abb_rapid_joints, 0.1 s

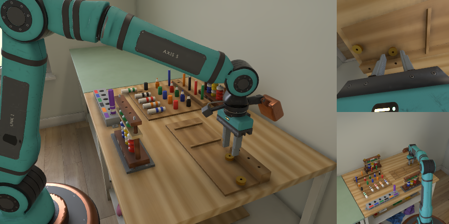R joints 36 14 98 0 68 -24, 642 -415 814, 0 0 -100, 20 98 0, 39. Base. Camera 135 -838 1258, 49 74 -45, 83 -56 -1
MoveAbsJ [35.6,13.8,98.3,0.2,67.7,-23.9], vmax, fine, tool0;
g_MoveTo 39.1;
Set_base [0.0,0.0,0.0];

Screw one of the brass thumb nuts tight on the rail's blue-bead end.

MoveAbsJ [35.6,13.9,98.5,0.2,67.4,-24.0], vmax, fine, tool0;
Set_base [0.0,0.1,0.0];
